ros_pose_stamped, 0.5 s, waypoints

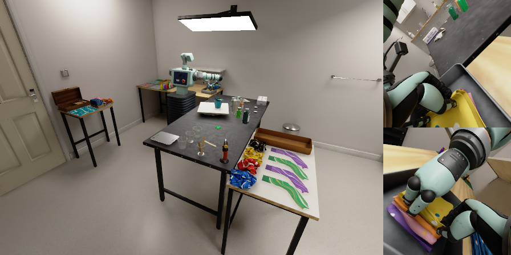R 560 -218 835, 1 6 -100, 16 99 6, 0, tips 14 28 104, 18 39 105, 6 40 104. L 480 -218 833, 0 6 -100, -8 100 6, 0, tips 12 -29 104, 17 -42 105, 4 -41 106. Base. Camera -2154 -1458 1615, 76 46 -45, 52 -86 0
right_pose: {position: {x: 0.5603, y: -0.2180, z: 0.8352}, orientation: {x: 0.081, y: 0.996, z: 0.029, w: 0.002}}
right_gripper: {position: 0.0000}
right_thumb: {thumb_x: 0.0141, thumb_y: 0.0276, thumb_z: 0.1044}
right_index: {index_x: 0.0183, index_y: 0.0394, index_z: 0.1046}
right_middle: {middle_x: 0.0064, middle_y: 0.0398, middle_z: 0.1045}
left_pose: {position: {x: 0.4804, y: -0.2176, z: 0.8334}, orientation: {x: 0.041, y: -0.999, z: -0.028, w: 0.001}}
left_gripper: {position: 0.0000}
left_thumb: {thumb_x: 0.0121, thumb_y: -0.0288, thumb_z: 0.1042}
left_index: {index_x: 0.0171, index_y: -0.0418, index_z: 0.1051}
left_middle: {middle_x: 0.0041, middle_y: -0.0411, middle_z: 0.1058}
base: {forward: 0.0000, left: 0.0000, turn_left: 0.000}

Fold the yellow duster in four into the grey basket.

right_pose: {position: {x: 0.5609, y: -0.2182, z: 0.8362}, orientation: {x: 0.080, y: 0.996, z: 0.029, w: 0.003}}
right_gripper: {position: 0.0251}
right_thumb: {thumb_x: 0.0127, thumb_y: 0.0205, thumb_z: 0.1044}
right_index: {index_x: 0.0175, index_y: 0.0589, index_z: 0.1057}
right_middle: {middle_x: 0.0035, middle_y: 0.0580, middle_z: 0.1052}
left_pose: {position: {x: 0.4804, y: -0.2175, z: 0.8340}, orientation: {x: 0.041, y: -0.999, z: -0.028, w: 0.001}}
left_gripper: {position: 0.0251}
left_thumb: {thumb_x: 0.0126, thumb_y: -0.0207, thumb_z: 0.1045}
left_index: {index_x: 0.0180, index_y: -0.0586, index_z: 0.1052}
left_middle: {middle_x: 0.0036, middle_y: -0.0574, middle_z: 0.1052}
base: {forward: 0.0002, left: -0.0001, turn_left: 0.000}
